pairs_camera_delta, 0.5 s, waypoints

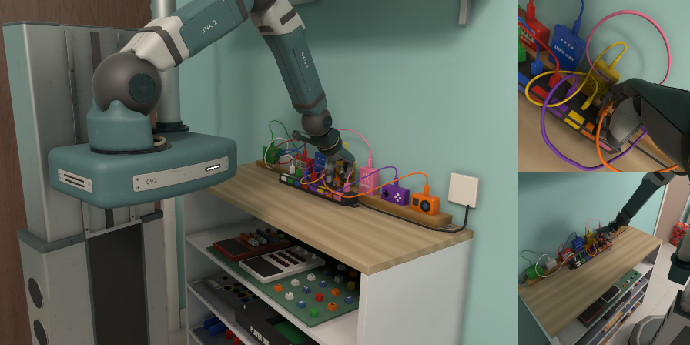R 224 39 1256, -3 93 36, 83 -18 52, 3, tips 18 33 107, 25 58 109, 7 44 63. Base. Camera 376, 1 -97 -24

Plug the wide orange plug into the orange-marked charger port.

position x=+0 y=+1 z=+2 grip=-3 thumb thumb_x=+1 thumb_y=+7 thumb_z=-3 index index_x=-5 index_y=-7 index_z=-4 middle middle_x=+0 middle_y=+1 middle_z=-1 | base forward=+0 left=+0 turn_left=+0.1
